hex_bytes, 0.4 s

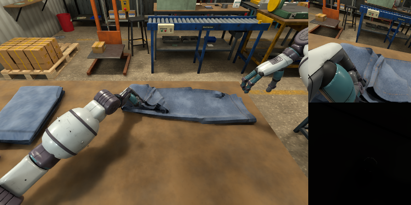R 502 441 570, 0 100 -1, -100 0 -1, 90, tips 21 3 153, 30 113 155, 6 113 155. L -70 566 610, 65 73 19, 29 -1 -96, 0, tips 30 -55 100, 26 -60 154, 9 -54 93. Base. Head 0 43. Camera 591, 0 68 73, 100 0 0

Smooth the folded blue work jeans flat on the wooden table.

8008008008008008003ED80080080080080080080080080085980E85E800800800FFF80080080080280D7FC800800800800800800800800
